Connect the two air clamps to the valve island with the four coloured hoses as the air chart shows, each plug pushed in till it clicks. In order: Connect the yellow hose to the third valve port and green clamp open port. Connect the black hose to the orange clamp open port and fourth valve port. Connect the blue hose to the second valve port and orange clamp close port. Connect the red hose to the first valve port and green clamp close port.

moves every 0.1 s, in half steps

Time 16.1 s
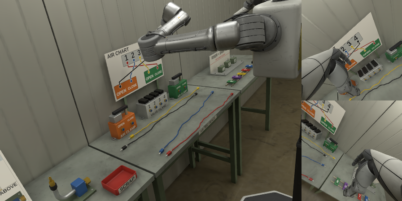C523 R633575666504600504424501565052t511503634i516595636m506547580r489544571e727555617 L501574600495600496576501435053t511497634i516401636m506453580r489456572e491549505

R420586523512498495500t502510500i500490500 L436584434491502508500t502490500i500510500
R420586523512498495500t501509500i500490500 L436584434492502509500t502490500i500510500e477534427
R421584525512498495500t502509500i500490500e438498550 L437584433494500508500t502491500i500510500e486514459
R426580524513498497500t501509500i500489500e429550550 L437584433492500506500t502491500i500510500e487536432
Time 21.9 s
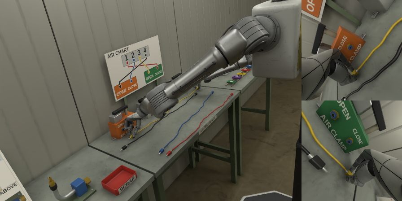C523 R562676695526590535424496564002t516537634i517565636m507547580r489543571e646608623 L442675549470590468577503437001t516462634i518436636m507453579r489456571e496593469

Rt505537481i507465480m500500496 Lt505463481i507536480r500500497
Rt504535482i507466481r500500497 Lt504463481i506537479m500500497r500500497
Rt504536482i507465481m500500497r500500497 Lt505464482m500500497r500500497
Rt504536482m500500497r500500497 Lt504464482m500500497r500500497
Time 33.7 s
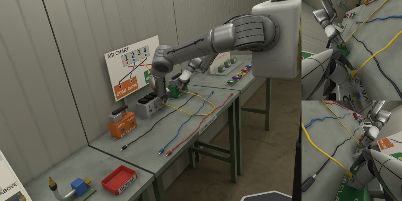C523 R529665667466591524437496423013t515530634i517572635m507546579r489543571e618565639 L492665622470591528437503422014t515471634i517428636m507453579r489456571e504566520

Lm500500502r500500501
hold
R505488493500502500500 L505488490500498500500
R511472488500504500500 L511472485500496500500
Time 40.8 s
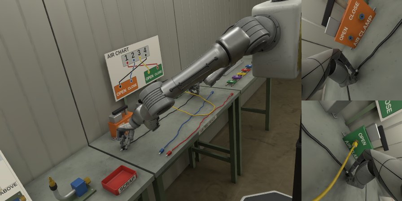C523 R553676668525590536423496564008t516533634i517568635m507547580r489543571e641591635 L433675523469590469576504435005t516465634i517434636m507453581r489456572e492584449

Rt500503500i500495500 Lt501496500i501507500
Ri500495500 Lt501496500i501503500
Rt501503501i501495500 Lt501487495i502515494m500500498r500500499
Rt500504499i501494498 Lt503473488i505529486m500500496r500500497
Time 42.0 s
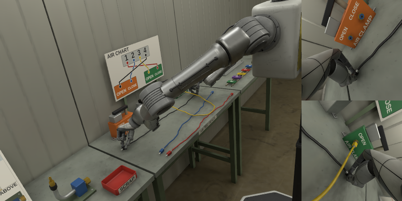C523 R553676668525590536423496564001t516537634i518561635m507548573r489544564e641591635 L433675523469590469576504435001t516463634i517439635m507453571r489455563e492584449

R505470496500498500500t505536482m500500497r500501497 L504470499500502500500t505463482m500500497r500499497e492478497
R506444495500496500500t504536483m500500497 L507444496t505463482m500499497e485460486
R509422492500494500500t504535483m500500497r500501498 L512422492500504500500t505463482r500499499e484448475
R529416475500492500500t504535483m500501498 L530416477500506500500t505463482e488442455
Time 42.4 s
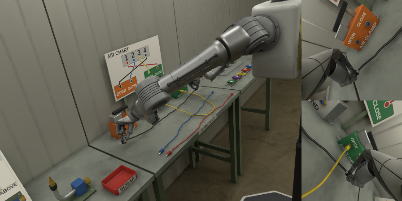C523 R554663667524590537421496561001t516537633i517561635m507548569r489545561e644586638 L435663522468590470574504433001t516463634i517439635m507452568r489454561e490577445

R558422451497490500500t504535483m500501498r500501499 L560422454500510500500t505463482
R585444430499488498500t504535483r500501499 L586444432500512500500t505463482i508536480
R602470419499488498500t504535483e583476508 L600470417499512498500t505463482
R608492414499488498500t504535483e582484501 L606492412499512498500t505463482
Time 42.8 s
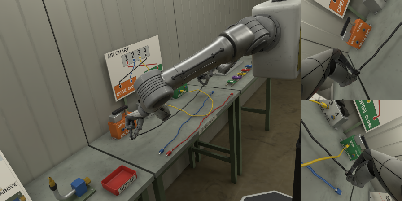C523 R572653652520590539416496554002t516537633i517561635m507549567r489546560e661578642 L452653508465590473568504427001t516463634i517439635m507452568r489454561e491566427

R606500415499490498500t504536483e580490495 L606500412499512498500t505463482
R606504415499490498500t504536483e579496488 L606502412499510498500t505463482
R606502415499488498500t504535483e578490486 L606502412499510498500t505463482
R608502413499488498500t504535483e577492482 L609502412499512498500t505463482
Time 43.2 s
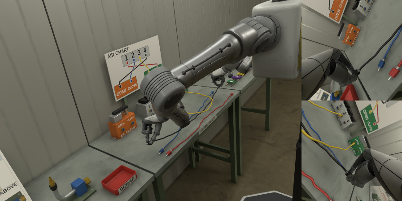C523 R593653634517590541412495547002t516537633i517561635m507549567r489546560e679576640 L474653490463590476562504422001t516463634i517439635m507452568r489454561e499561411

R606502412499488498500t504536483e574494479 L609502412499512498500t505463482
R588502415499484498500t504536483e563496481 L595502427500518497500t505463482
R554502422499474498500t504536483e542498485 L570502456500530497500t505463482
R503502442499466498500t504536483e507500496 L533502496499538498500t505463482
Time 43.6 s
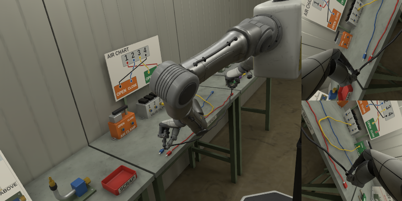C523 R607653617510590543406496533002t516537634i517561635m507549567r489546560e692575636 L492653479460590482548504412001t516463634i517439635m507452568r489454561e506555399

R451502471499462498500t504536483 L492502533499542498500t505463482
R413504490497460497500t504536483 L461502559500544497500t505463482
R391502498497456497500t504536483 L452500570500542497500t505463482
R382498501497454500500t504536483e421490525 L452498570500542497500t505463482e473498533
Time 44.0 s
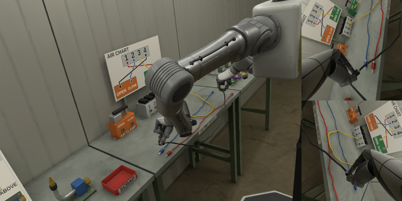C523 R588654616500590544400498504002t516537634i517561635m507549567r489546560e682576639 L484654491457590494520503402001t516463634i517439635m507452568r489454561e504553402

R381496499498454501500t504536483e416486525 L451496568500542497500t505463482
R381498499498454501500t504536483e414484523 L451496568502542499500t505463482
R379498500498454501500t504536483e411484518 L451498568502540499500t505463482
R378498502497454503500t504536483e405478515 L451498568500540500500t505463482
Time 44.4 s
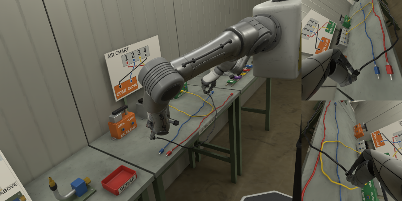C523 R562654615486590541404498471002t516537634i517561635m507549567r489546560e664573644 L473654506458590507490503401001t516463634i517439635m507452568r489454561e498554410

R379496503496454501500t504536483e400472512 L449496570500540500500t505463482
R382496503497454500500t504536483e395470506 L449498573502542499500t505463482
R385496504498454501500t504536483e392468500 L449498573500542497500t505463482
R393496504498458501500t504536483e394468493 L448496571500540497500t505463482
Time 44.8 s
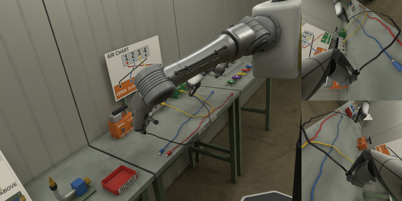C523 R537654616474591533419498442002t516537634i517561635m507549567r489546560e643567645 L462654522463591519461503408001t516463634i517439635m507452568r489454561e493560420

R406498507498464501500t504536482e397466488 L449496570500538500500t505463482
R417498510498472501500t504536482 L452496564500534500500t505463482
R429498516498476501500t504536482 L454498557500528500500t505463482
R442498518498482501500t504536483 L461498547500520500500t505463482
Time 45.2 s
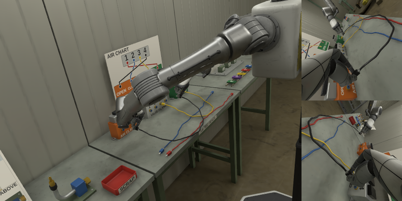C523 R519654618467591527432497427002t516537633i517562635m507549567r489546560e624560642 L451654535469591528440504420001t516463634i517439635m507452568r489454561e489567436

R457498518500488500500t504536483 L469498534500512500500t505463482
R475498514500492500500t504536483 L481496521500506500500t505463482
Rt505536482 L495496510t505463482
R501496502t505536482 L503496503500500503500t505463481
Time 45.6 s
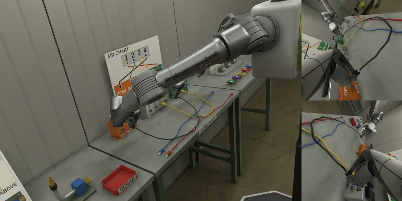C523 R514655620466591525436497424002t516537633i517561635m507549567r489546560e617558640 L447654540470591529437504422001t516463634i517439635m507452568r489454561e488570444

Rt505536482 Lt505463481
Rt505536482 Lt505463482
Rt505536482 Lt505463482
Rt505536482 Lt505463482
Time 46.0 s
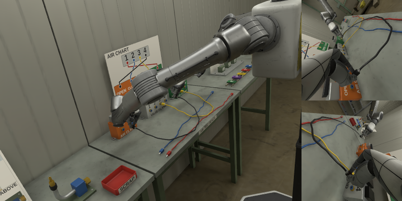C523 R514654620466591525435497424002t516537633i517562635m507549567r489546560e616558640 L447654540469591529437504422001t516463634i517439635m507452568r489454561e488570444

Rt505536482 Lt505463482
Rt505536482 Lt505463482
Rt505536482 Lt505463482
Rt505536482 Lt505463482
R500506503t505536482 L497504503497500497500t504463482
R492518509t505536482 L488514510495500494500t504463482
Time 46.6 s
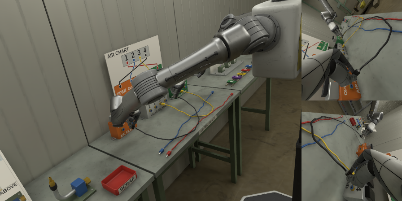C523 R514655621466591525435497424002t516537633i517562635m507549567r489546560e616559639 L447655540471591528437504422001t516463634i517439635m507452568r489454561e487570445

R483530517500498500500t505536482 L477528522492500491500t504463482
R474538525501498502500t505536482 L469536529490498488500t504463482
R472538526t505536482 L466534531490498488500t504463482
R477530522500498503500t505536482 L471524527489500491500t504463482
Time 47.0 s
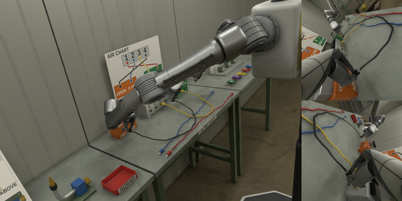C523 R508663626466591525436497423002t516537633i517562635m507549567r489546560e611565635 L440663545479595522438504422001t516463634i517439635m507452568r489454561e488577461

R482514518t505536482 L478512521492500494500t504463482
R488504513t505536482 L486502514t504463482
R492500509t505536482 L492498509t504463482
R495498507t505536482 L495496507t504463482
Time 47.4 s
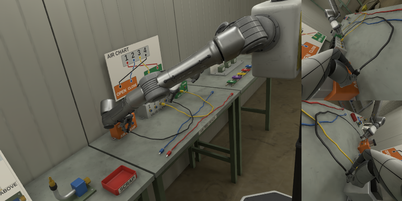C523 R505665629465590524437496423002t516537633i517562635m507549567r489546560e607568633 L436664548481596520438504422001t516463634i517439635m507452568r489454561e490581474

R495498504t505536482 L498496507t504463482
R495498504t505536482 L498496504t504463482
R497498505t505536482 L498498504t504463482
R495498507t505536482 L497498505t504463482
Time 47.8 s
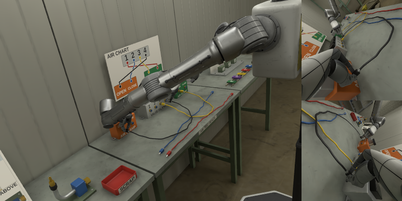C523 R504665629465590524437496423002t516537633i517561635m507549567r489546560e606568632 L435664549481596519438504422001t516463634i517439635m507452568r489454561e492583479

R495500507t505536482 L497498505t504463482
Rt505536482 L497498505t504463482
Rt505536482 Lt505464482i508537479
Rt505536482 Lt505464482
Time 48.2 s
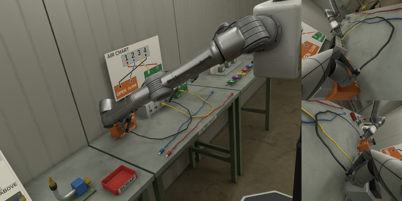C523 R503665630465590524437496423002t516537633i517561635m507549567r489546560e605569631 L435664549482596519438504422001t516462634i517439635m507452568r489454561e494585483

Rt505536482 Lt505464482
Rt505536482 Lt504464482
Rt505536482 Lt504464482
Rt505536482 L500496503t504464482
Rt505536482 L501496502t504464482
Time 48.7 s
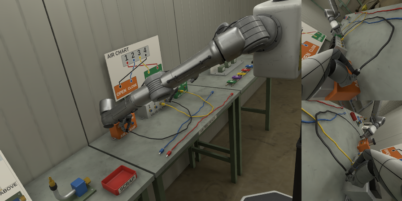C523 R503665630465590524437496423002t516537633i517562635m507549567r489546560e605569631 L435664549481596519438503422001t516462634i518438635m507452568r489454561e494585482

Rt505536482 L503494500t504464482
Rt505536482 Lt504464482
Rt505536482 L503496500t504464482
Rt505536482 Lt504464482
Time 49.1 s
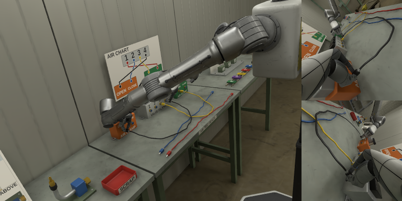C523 R503665630465590524437496423002t516537633i517562635m507549567r489546560e605569631 L435664549481596519438503422001t516463634i517439635m507452568r489454561e492583479

Rt505536482 L506498498t505464482
Rt505536482 L506500498t505464482
Rt505536482 L505500496t505463482
Rt505536482 L506496495t505464482
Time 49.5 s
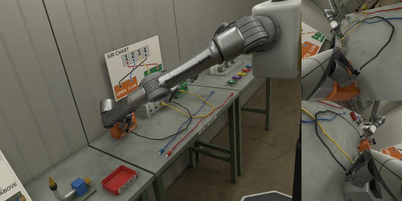C523 R503665630465590524437496423002t516537633i517562635m507549567r489546560e605569631 L435665549481596519438503422001t516463634i517438635m507452568r489454561e492583478

Rt505536482 L505492496t505464482
Rt505536482 L504494499t505463482
Rt505536482 L504496502t505463482
Rt505536482 L503496503t505463482
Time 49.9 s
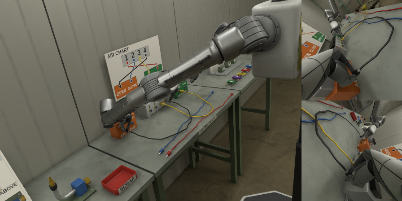C523 R503665630465590524437496423002t516537633i517562635m507549567r489546560e605569631 L435664549481596519438503422001t516463634i517439635m507452568r489454561e491582477

Rt505536482 L501496502t505464482
Rt505536482 Lt505464482
Rt505536482 L504498502t505464482
Rt505536482 L507498502t505464482
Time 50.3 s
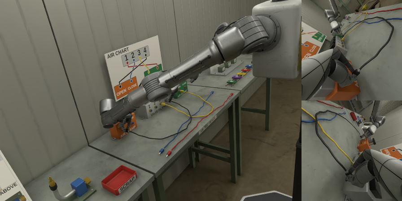C523 R503665630465590524437496423002t516537633i517562635m507549567r489546560e605569631 L435664549481596519438504422001t516463634i517439635m507452568r489454561e492583478

Rt505536482 L508498501t504463482
Rt505536482 L508498501t505463482
Rt505536482 L507500496t505463482
Rt505536482 L506500498t505463482
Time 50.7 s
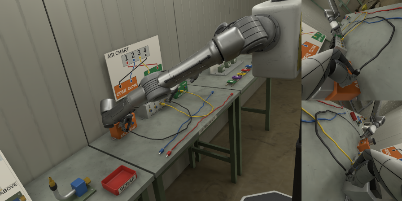C523 R503665630465590524437496423002t516537633i517562635m507549567r489546560e605569631 L436665549481596519438503422001t516463634i517439635m507452568r489454561e491582477

Rt505536482 Lt505463482
Rt505536482 L501498502t505463482
Rt505536482 L500496500t504463482
Rt505536482 L501496502t504464482
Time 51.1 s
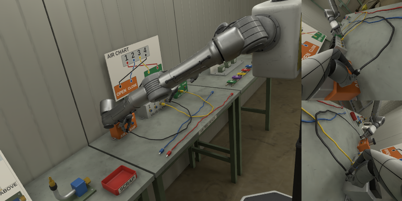C523 R503665630465590524437496423002t516537633i517562635m507549567r489546560e605569631 L435665550481596520438504422001t516463634i517438635m507452568r489454561e492584479

Rt505536482 L503498500t504464482
Rt505536482 L503498500t504464482
Rt505536482 L503498500t504463482
Rt505536482 L503498500501502502500t504463482
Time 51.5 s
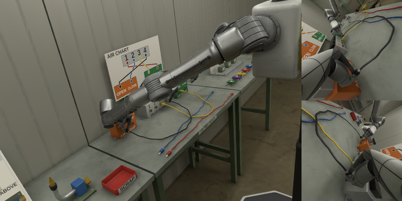C523 R503665630465590524437496423002t516537633i517562635m507549567r489546560e605569631 L435665550481596520438504422001t516463634i517438635m507452568r489454561e493585482

Rt505536482 Lt504464482
Rt505536482 L503496500504502502500t504464482
Rt505536482 L503496500504504502500t504464482
Rt505536482 Lt504464482
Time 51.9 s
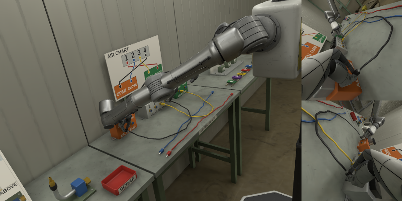C523 R503665630465590524437496423002t516537633i517562635m507549567r489546560e605569631 L434665550481596522436505423001t516463634i517439635m507452568r489454561e495587485

Rt505536482 L506496500501502502500t504463482
Rt505536482 L506496500504502502500t504463482
R500498500t505536482 L506496500504504502500t504463482
Rt505536482 L506496500504502502500t504464482
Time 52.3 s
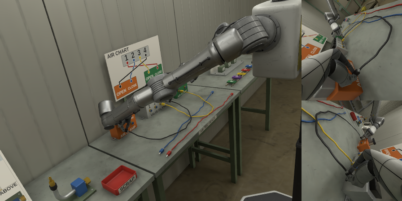C523 R503665630465590524437496423002t516537633i517562635m507549567r489546560e605569631 L434665551481595525435506425001t516463634i517439635m507452568r489454561e497589488

Rt505536482 L504496502503502500500t504463482
Rt505536482e489500491 Lt504463482e492480488
Rt505536482 L506494500501502502500t504463482
Rt505536482 Lt504463482
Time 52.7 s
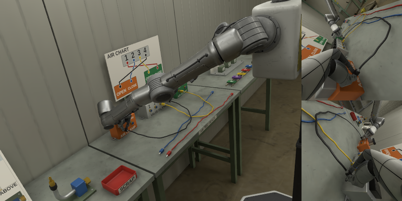C523 R503665630465590524437496423002t516537633i517562635m507549567r489546560e605568631 L434664551481595526433507426001t516463634i517439635m507452568r489454561e496587486

Rt505536482 L506498498500498503500t504463482
R503498500t505536482 L509494498498500501500t504464482
Rt505536482 Lt504464482
Rt505536482 Lt504463482
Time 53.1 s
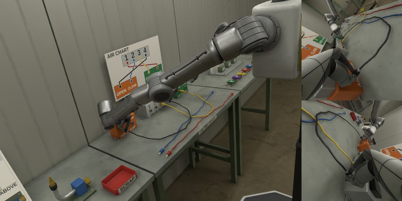C523 R503665630465590524437496423002t516537633i517562635m507549567r489546560e605568631 L434665551481595525433507426001t516463634i517439635m507452568r489454561e495587486

Rt505536482 Lt504464482
Rt505536482 Lt504464482
Rt505536482 L508496501t504464482
R498500504t505536482 L510496505503500500500t504464482e497492505
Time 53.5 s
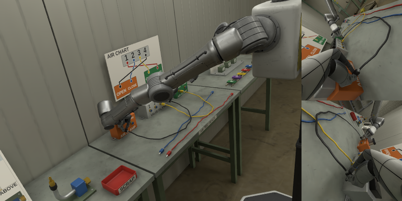C523 R503665630465590524437496423002t516537633i517562635m507549567r489546560e605568631 L434665551481595525433506426001t516463634i517439635m507452568r489454561e495587486

R494500508t505536482 L505496503t504464482e494482508
R489500509t505536482 L501496502500500500500t504463482e496484511
R488502510t505536482 L503496503t504463482
R489502512t505536482 Lt504464482
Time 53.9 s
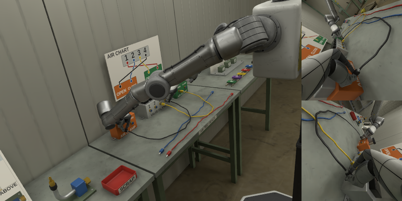C523 R502665631465591524437496423002t516537633i517562635m507549567r489546560e603569630 L434665551482595526433507426001t516463634i517439635m507452568r489454561e494584487

R488500513t505536482 Lt504464482
Rt505536482 Lt504463482
Rt504535483i507465480 Lt504463482
Rt504535483 Lt504464482
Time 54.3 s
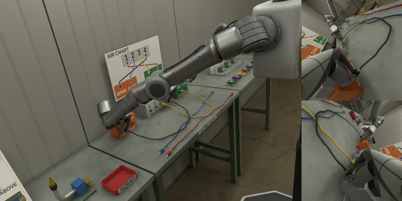C523 R501665632465591524437496423002t516537633i518561635m507549567r489546560e602569629 L434665551482595526433507426001t516463634i517439635m507452568r489454561e494584487

Rt504535483 Lt504464482
Rt504535483 L504498502t504462481i508538478
Rt504535483 L507502496498498501500t504461480i508538477e492494491
Rt504535483 L509498498498500501500t504461480e489484483
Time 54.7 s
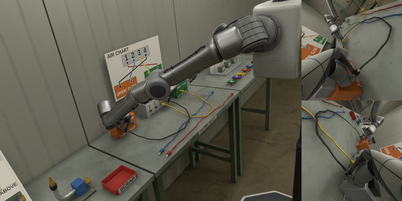C523 R501665632465591524437496423001t516538633i518562635m507549567r489546560e602569629 L434665551481595525434506425001t516462634i517438635m507452568r489454561e494584486

Rt504535483 L510494499501502502500t504461480i508539477e491490487
Rt504535483 L507496499t504461480e502504499
Rt504535483 L506498500502500499500t504461480e509514511
Rt505535483 L504496502t504461480e511518517
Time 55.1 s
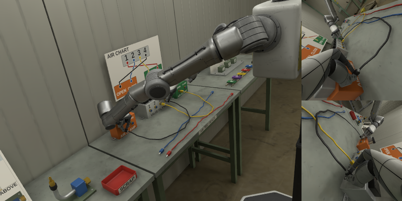C523 R501665632465591524437496423002t516537633i518561635m507549567r489546560e602569629 L434665551481595526433507426001t516462634i517438635m507452568r489454561e493583485

Rt504535483 L504496505t504461480
Rt505535483 Lt504461480
Rt505535483 Lt504461480
Rt505535483 L504496502t504461480
